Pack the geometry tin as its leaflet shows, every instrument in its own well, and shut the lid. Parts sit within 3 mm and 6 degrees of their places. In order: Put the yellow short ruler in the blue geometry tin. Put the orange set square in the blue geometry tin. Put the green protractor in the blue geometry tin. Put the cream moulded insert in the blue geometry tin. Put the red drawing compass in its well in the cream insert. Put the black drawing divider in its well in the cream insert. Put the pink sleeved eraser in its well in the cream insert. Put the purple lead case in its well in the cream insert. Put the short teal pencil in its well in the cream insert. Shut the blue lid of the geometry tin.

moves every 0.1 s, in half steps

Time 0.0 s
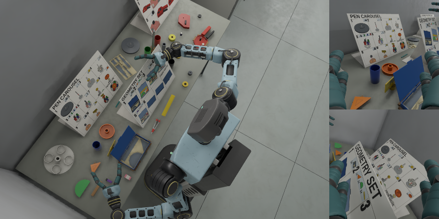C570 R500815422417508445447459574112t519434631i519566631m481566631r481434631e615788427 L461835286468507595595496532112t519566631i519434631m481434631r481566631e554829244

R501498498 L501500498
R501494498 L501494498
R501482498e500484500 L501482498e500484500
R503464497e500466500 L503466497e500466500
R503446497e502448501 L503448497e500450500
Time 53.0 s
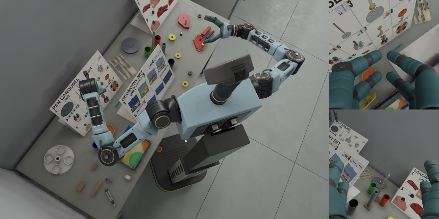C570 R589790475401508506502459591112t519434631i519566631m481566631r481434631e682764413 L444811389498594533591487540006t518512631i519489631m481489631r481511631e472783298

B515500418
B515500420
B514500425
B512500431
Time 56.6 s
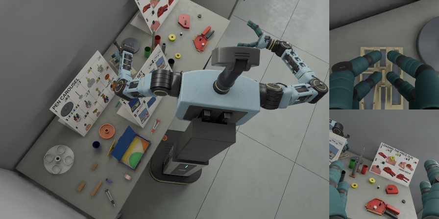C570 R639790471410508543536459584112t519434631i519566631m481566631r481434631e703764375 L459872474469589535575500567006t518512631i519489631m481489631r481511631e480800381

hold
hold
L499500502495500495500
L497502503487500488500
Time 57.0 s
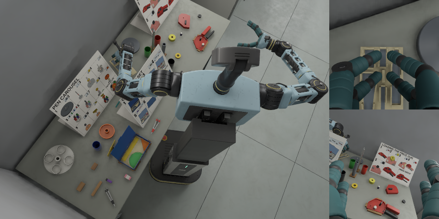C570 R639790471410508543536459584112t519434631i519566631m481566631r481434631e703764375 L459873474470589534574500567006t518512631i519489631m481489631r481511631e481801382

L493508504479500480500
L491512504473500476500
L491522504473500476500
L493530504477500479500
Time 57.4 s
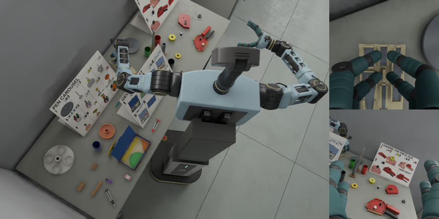C570 R639790471410508543536459584112t519434631i519566631m481566631r481434631e703764375 L458876475482596520574500567006t518512631i519489631m481489631r481511631e482799390

L498536501485500486500
L500536500
L501530496
L499522496
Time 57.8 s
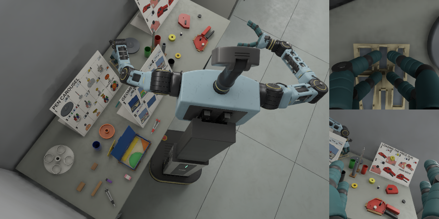C570 R639790471410508543536459584112t519434631i519566631m481566631r481434631e703764375 L458882475486598516574500567006t518512631i519489631m481489631r481511631e486797398

hold
hold
L501502498
hold
Lr500501500
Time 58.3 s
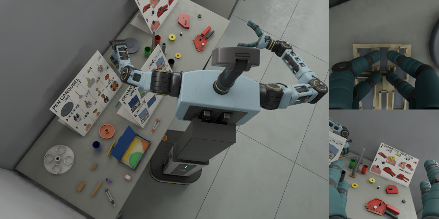C570 R639790471410508543536459584112t519434631i519566631m481566631r481434631e703764375 L458883475486598516574500567006t518512631i519489631m481489631r481510631e486797400

hold
Lt500495500i500505500m500505500
hold
Lt500494500i500505500m500503500
Lt500498499i500504498m500504498r500496499
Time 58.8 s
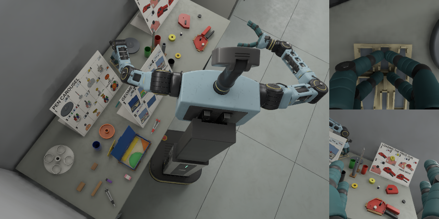C570 R639790471410508543536459584112t519434631i519566631m481566631r481434631e703764375 L458883475486598516574500567000t518507632i519493632m481492631r481512631e486797400

Lt500491495i500514492m500515492r500484493
Lt500484489i500526483m500527483r500473484
Lt500479486i500532476m500533476r500466477
Li500531477
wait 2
L501488498
L499472498
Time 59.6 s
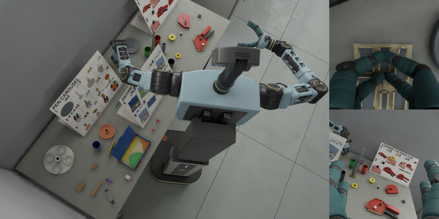C570 R639790471410508543536459584112t519434631i519566631m481566631r481434631e703764375 L458883475486598516574500567000t518505629i519495630m481494630r481509630e486797399

L499442498
L499416496
L499390496e456484465
L501374496e452476470
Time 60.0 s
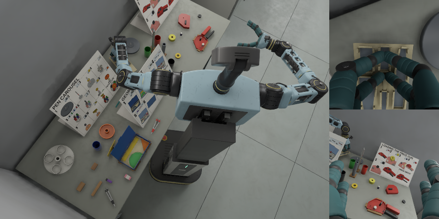C570 R639790471410508543536459584112t519434631i519566631m481566631r481434631e703764375 L458871475486598516574500567000t518505629i519495630m481494630r481509630e481797393

L501366498
L501362498
L501362498
L501362498
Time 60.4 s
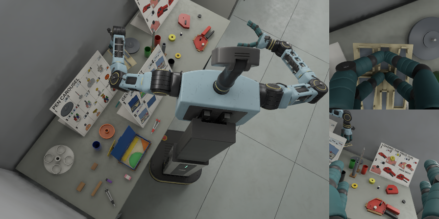C570 R639790471410508543536459584112t519434631i519566631m481566631r481434631e703764375 L458849475486598516574500567000t518505629i519495630m481493630r481509630e474792389

L499362498
L499360498
L499360496e474458518
L501362496
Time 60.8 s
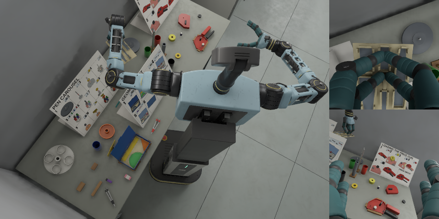C570 R639790471410508543536459584112t519434631i519566631m481566631r481434631e703764375 L458826475486598517574500567000t518505629i519495630m481493630r481509630e470786390

L501364496
L501370496
L499390496e484452527
L501416496e483452518
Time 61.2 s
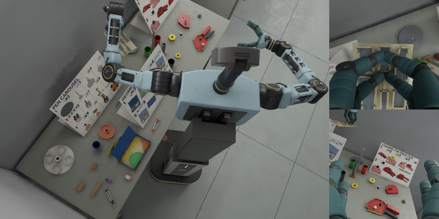C570 R639790471410508543536459584112t519434631i519566631m481566631r481434631e703764375 L458805475486598516575500567000t518505629i519495630m481493630r481509630e467780394

L499450496e485464510
L499476496
hold
hold
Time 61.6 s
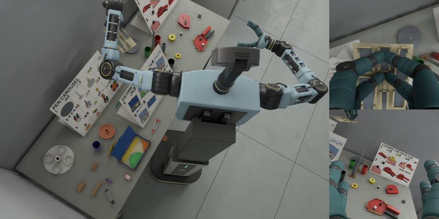C570 R639790471410508543536459584112t519434631i519566631m481566631r481434631e703764375 L458799474486598516574500567000t518505629i519495630m481493630r481509630e465775395

hold
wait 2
L503496497
hold
hold
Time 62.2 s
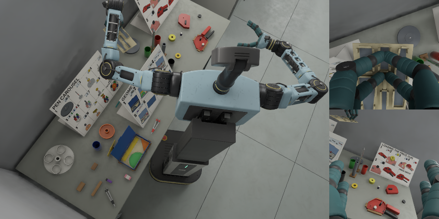C570 R639790471410508543536459584112t519434631i519566631m481566631r481434631e703764375 L458799474486598516574500567000t518505629i519495630m481493630r481509630e465775395

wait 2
B498498506
B495495516
B492492529
B488488541
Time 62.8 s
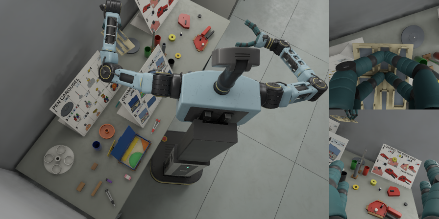C570 R635790472408508539533459585112t519434631i519566631m481566631r481434631e703764378 L454799468485598515572500570000t518505629i519495630m481493630r481509630e464775388

B485485551
B482482560
B481479568
B479477575
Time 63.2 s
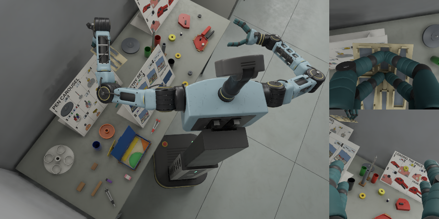C570 R622790472404508526520459589112t519434631i519566631m481566631r481434631e703764391 L444799442484598513561500579000t518505629i519495630m481493630r481509630e465775361

B478476580
B477475582
B477474582
B477475581
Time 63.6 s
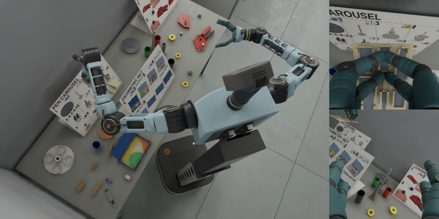C570 R600790468400508500497459591112t519434631i519566631m481566631r481434631e699764409 L435799394481598508539500592000t518505629i519495630m481493630r481509630e475775325

B478477578
B480478572
B482480565
B484483557
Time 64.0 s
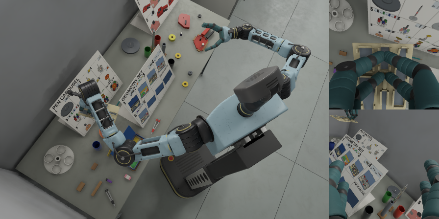C570 R582790461402508480478459589112t519434631i519566631m481566631r481434631e692764424 L437799354479598504519500598000t518505629i519495630m481493630r481509630e490775295

B486486547
B490490535
B493493523
B497497511
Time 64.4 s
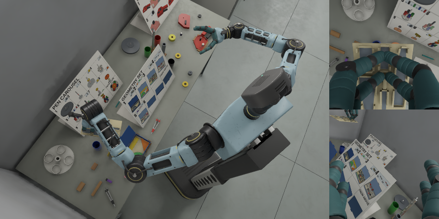C570 R574790456405508469469459586112t519434631i519566631m481566631r481434631e686764431 L441799334479598502508500600000t518505629i519495630m481493630r481509630e500775281

hold
hold
hold
hold
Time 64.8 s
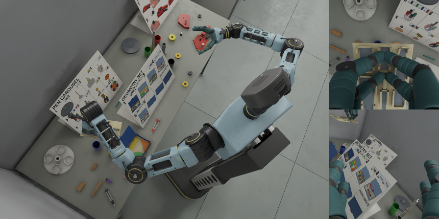C570 R573790456405508469468459586112t519434631i519566631m481566631r481434631e686764431 L441799334479598502507500600000t518505629i519495630m481493630r481509630e501775281

hold
hold
hold
hold
